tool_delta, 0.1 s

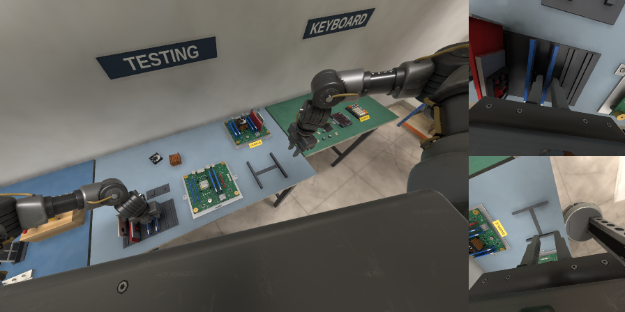R 252 545 382, 0 100 0, 33 0 -94, 28. L -377 779 161, 0 100 -1, 92 1 39, 18. Base. Camera 813, 0 84 55, 100 0 0

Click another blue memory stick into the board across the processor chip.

R500500500 L500500500500500499482 B500500500
